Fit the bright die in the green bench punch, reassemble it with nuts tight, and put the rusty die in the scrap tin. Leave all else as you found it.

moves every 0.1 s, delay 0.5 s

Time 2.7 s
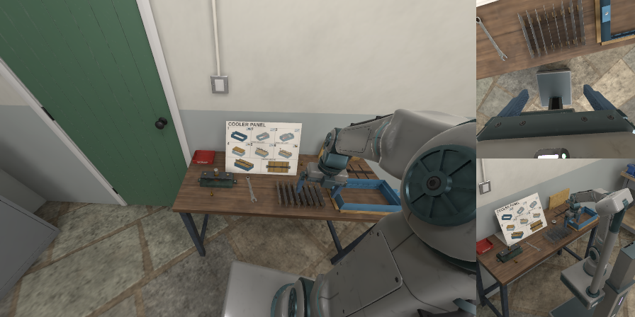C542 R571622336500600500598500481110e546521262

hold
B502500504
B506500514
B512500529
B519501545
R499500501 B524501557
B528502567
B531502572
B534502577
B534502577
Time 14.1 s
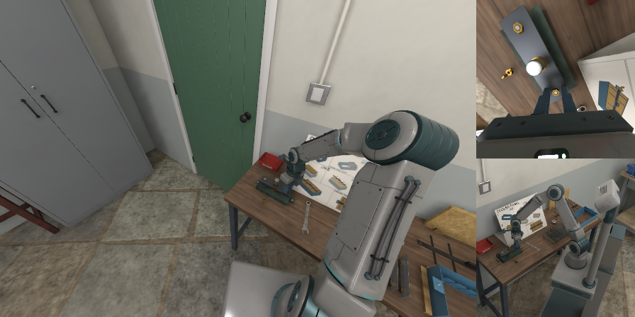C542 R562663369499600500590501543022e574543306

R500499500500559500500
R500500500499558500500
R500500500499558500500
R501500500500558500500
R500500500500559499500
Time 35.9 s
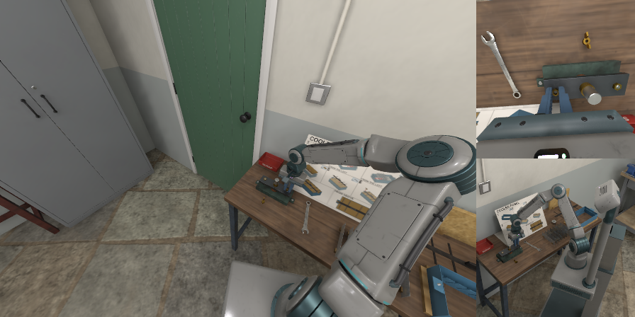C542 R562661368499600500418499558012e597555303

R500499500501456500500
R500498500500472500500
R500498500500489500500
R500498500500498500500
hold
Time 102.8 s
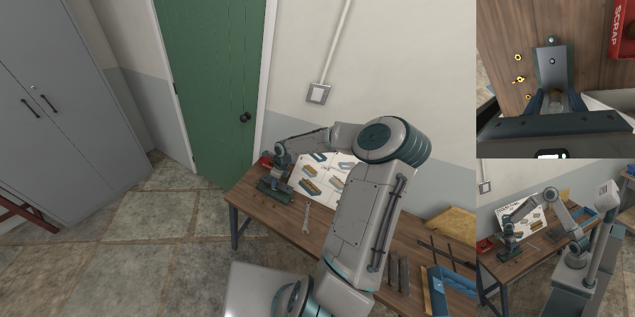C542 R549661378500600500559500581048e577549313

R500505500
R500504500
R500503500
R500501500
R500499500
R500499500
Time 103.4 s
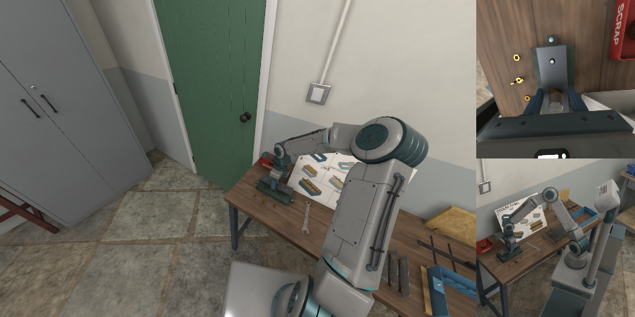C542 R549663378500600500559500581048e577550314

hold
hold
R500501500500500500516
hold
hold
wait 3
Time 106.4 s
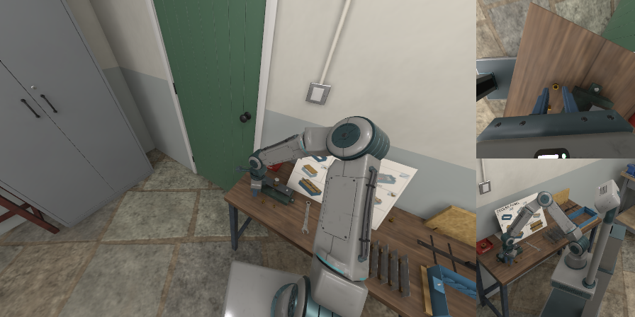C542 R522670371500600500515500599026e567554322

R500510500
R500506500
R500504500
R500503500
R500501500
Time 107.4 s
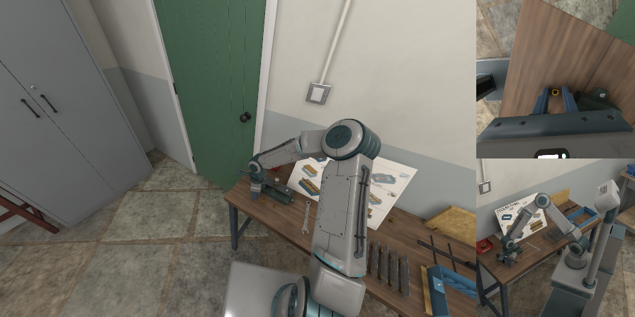C542 R522677371500600500516500599026e567557325

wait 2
R500493500
R500486500500497500500
R501479500500483500500
R501477501500467500500
R503474503500453500500
R506474507500444501500
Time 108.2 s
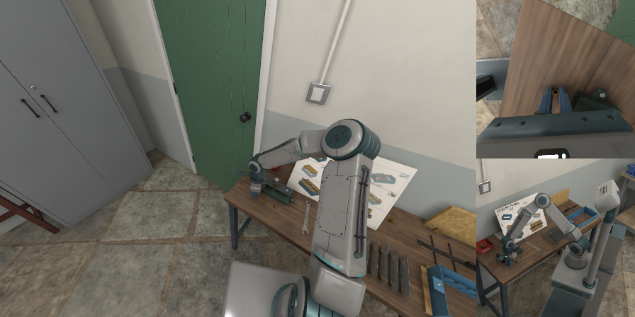C542 R522677371500600500516500599012e567557325

R511476512500441501500e530512497
R516481517500440500500e530518500
R518487520501440500500e528522503
R519492521501440500500
R520496522500440500500
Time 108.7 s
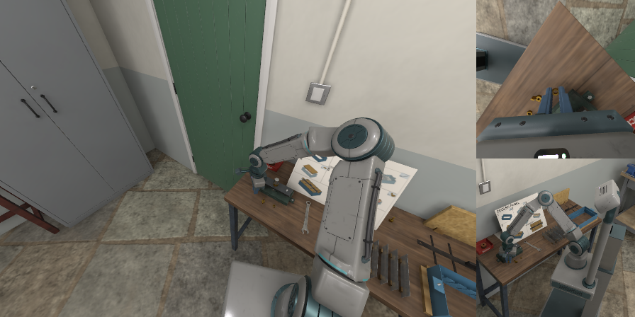C542 R523666372500600500474500597012e572555321

R520500522500441500500
R515505516500447500500
R508508509501456501500e513522505
R502506503501473500500
hold
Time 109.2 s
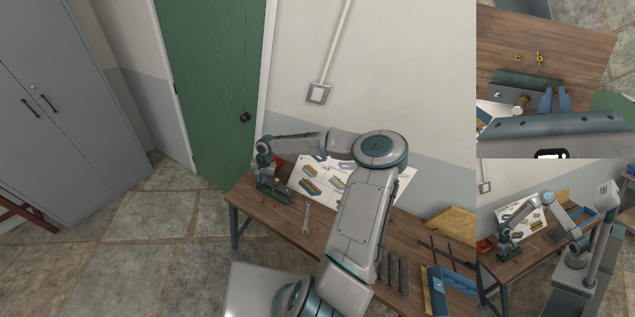C542 R531657380500600500403500524012e586564321

hold
R500500500
hold
R500502500
R500503500
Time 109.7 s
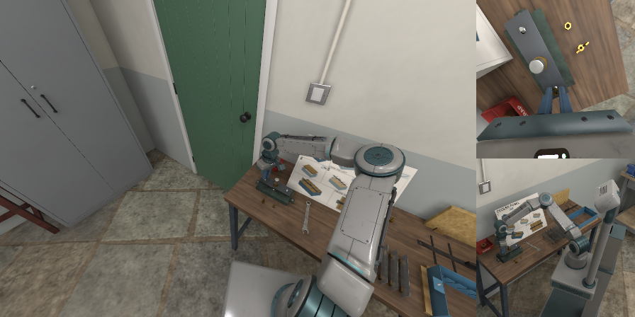C542 R537659387500600500416500445012e593575324

R500504500
R500504500
R500504500
R500503500500503500500
R500502500500522500500
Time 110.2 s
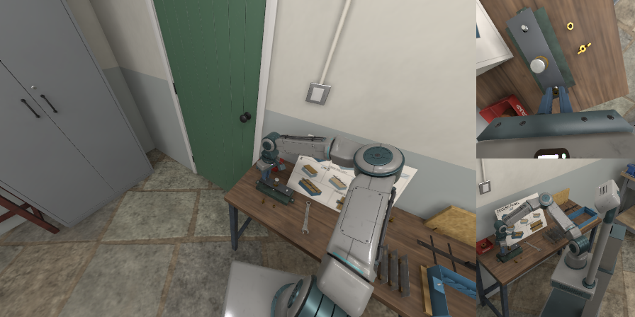C542 R537660387500600500417500444012e593575324

R500502500500543500500
R500502500500554500500e491487498
R500502500499557500500
R500502500499557500500
R500502500500557500500
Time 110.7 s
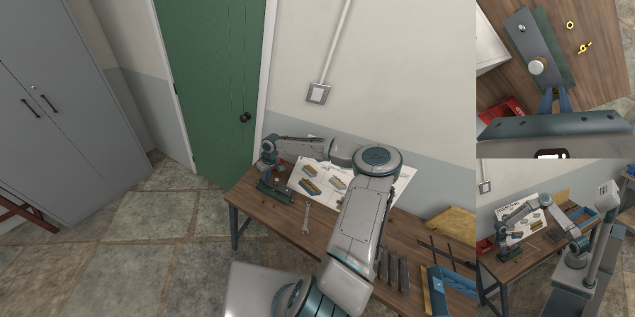C542 R537661387500600500415500448012e593576325

R500502500500557500500e486486498
R500502500499557500500
R500502500499557500500
R500502500499557499500
R500502500499557499500e483487499
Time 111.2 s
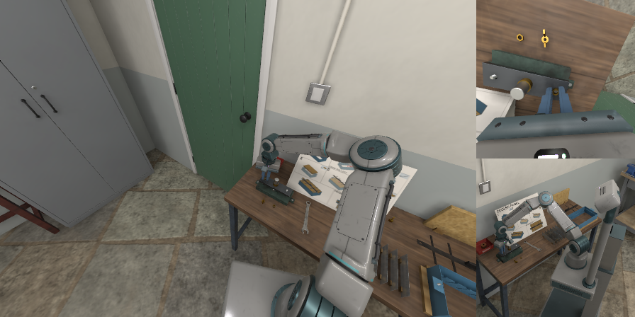C542 R537661387500600500405500530012e588569324

R500502500500557499500
R500502500500557500500
R500502500500558500500
R500502500499558500500e481491499
R500502500499557500500
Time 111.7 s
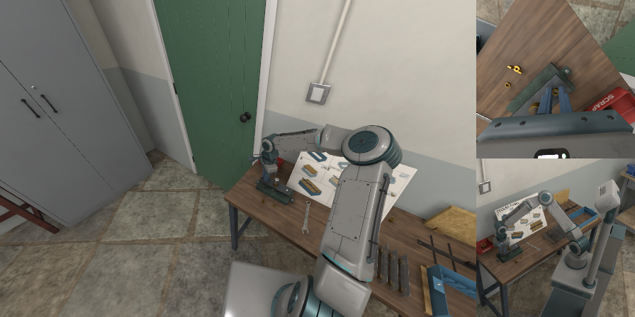C542 R537661387500600500484500599012e579560322

R500502500499557500500
R500502500500557499500
R500502500500557499500e481493500
R500502500500557500500
R500502500499557500500
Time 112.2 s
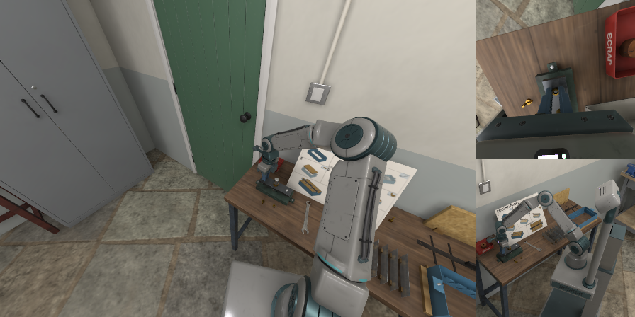C542 R537661387500600500576500565012e570554321

R500502500499557500500
R500502500500557500500
R500502500500557500500
R500502500500557500500e482498500
R500502500499557499500
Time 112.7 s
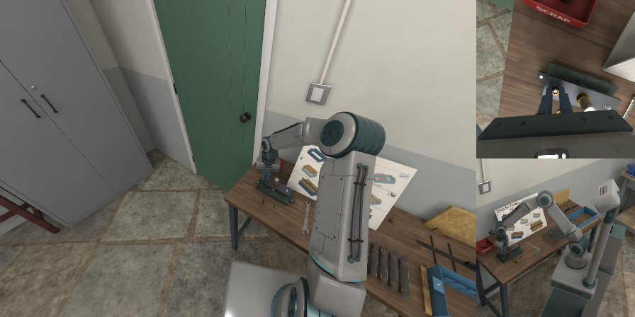C542 R537661387500600500598500481012e560550320

R500502500499557500500
R500502500500557500500
R500502500500557499500
R500502500500557499500e482500500
R500502500500557500500
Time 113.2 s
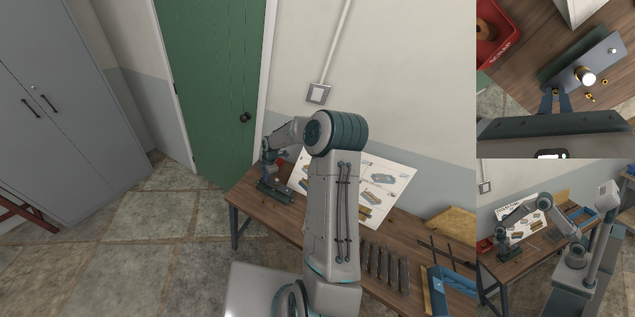C542 R537661387499600500536500407012e550547320

R500502500500553500500
R500502500500535500500
hold
hold
hold
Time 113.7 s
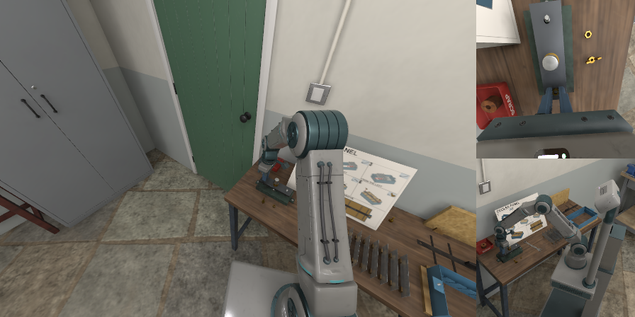C542 R537662387500600500440500420012e540547319

R500501500499500500510
hold
R500501500500500500500
hold
R500500500500488500500
R500500500500465500500
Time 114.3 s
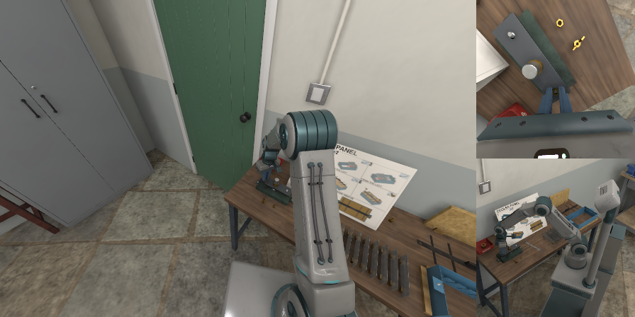C542 R537662387500600500409500459012e536547319

R501500500500448500500
R500499500501442500500
R500500500500442501500e522501501
R500500500500442501500
R501500500500442500500
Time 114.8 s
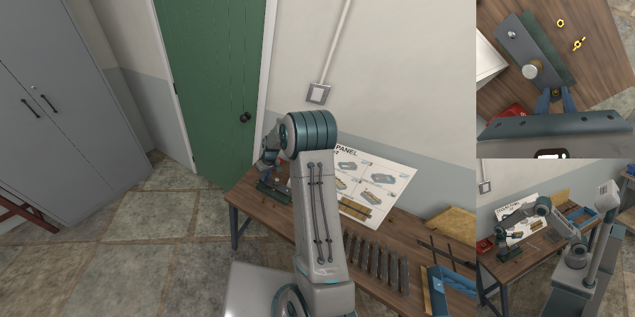C542 R537662387500600500411500454022e536547319

R499500500500441500500
R499500500500441500500
R501500500500441501500e523504501
R501500499500442501500
R500500500500442500500
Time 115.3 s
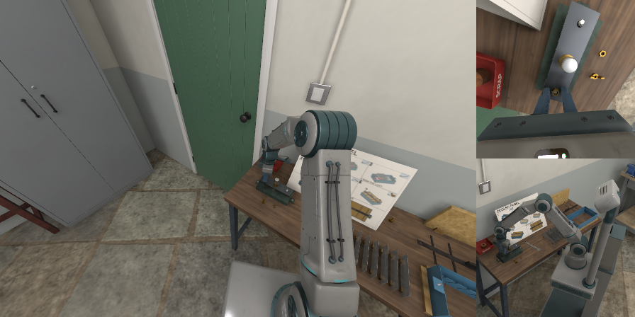C542 R537662387500600500489500401022e546547319

R499500500500442500500
R499500500500441500500e523508502
R501500500500441501500
R501500500500442501500
R500500500500442500500
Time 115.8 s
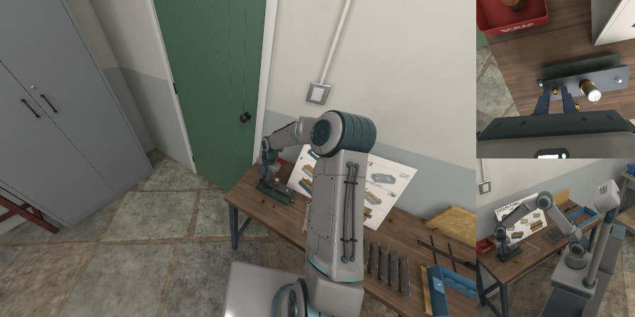C542 R537662387500600500575500434022e556549320

R499500500501442500500
R500500500500442500500
R500500500500441500500e522513502
R500500500500441501500
R500500500500442501500
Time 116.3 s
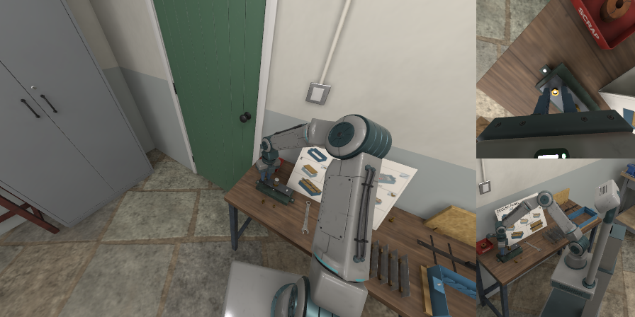C542 R537662387500600500595500531022e566553321

R500500500500442500500
R500500500501441500500
R500500500501441500500e519516502
R500499500500442500500
R500500500500442500500
